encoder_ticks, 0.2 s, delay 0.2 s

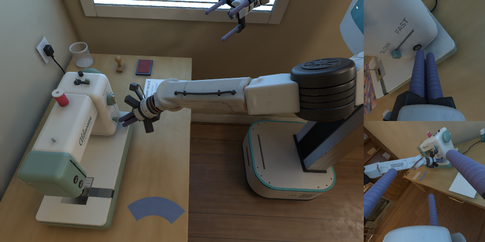R joints 132 5 -2 131 -85 102 138, 569 -87 324, 67 74 -7, 74 -65 16, 116. L joints 85 24 57 57 40 29 39, 908 218 98, 75 -2 -67, -36 -86 -37, 8. Torso joints 803. Camera 689 676 775, 1 -57 -82, -100 -4 2
3548,2109,2023,3541,1081,3204,3623,116,3013,2318,2694,2700,2505,2374,2493,8,803

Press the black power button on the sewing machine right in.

3548,2109,2023,3541,1081,3204,3623,116,3007,2299,2691,2661,2548,2358,2464,0,803
